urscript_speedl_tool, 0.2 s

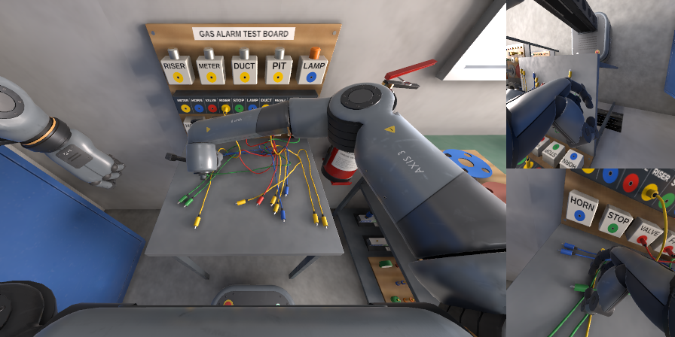R -175 496 408, -27 96 4, 22 2 98, 15, tips 17 24 107, 26 68 109, 6 44 75, -13 40 67. L -372 327 279, -30 72 62, -63 -64 44, 7, tips 17 -30 107, 25 -63 108, 6 -44 75, -13 -40 67. Base. Head 0 50. Camera 1282, 0 76 65, 100 0 0

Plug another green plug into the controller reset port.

speedl(in_tool([0.018, -0.025, 0.048, -0.06, 0.00, 0.23]), a=5) # right
rq_move(215) # right
set_thumb([0.000, 0.000, 0.000]) # right
set_index([0.000, 0.000, 0.000]) # right
set_middle([0.000, 0.000, 0.000]) # right
set_ring([0.000, 0.000, 0.000]) # right
speedl(in_tool([0.000, 0.000, 0.000, 0.00, 0.00, 0.00]), a=5) # left
rq_move(237) # left
set_thumb([0.000, 0.000, 0.000]) # left
set_index([0.000, 0.000, 0.000]) # left
set_middle([0.000, 0.000, 0.000]) # left
set_ring([0.000, 0.000, 0.000]) # left
set_base([0.000, 0.000, 0.00])
set_head([0.00, 0.00])
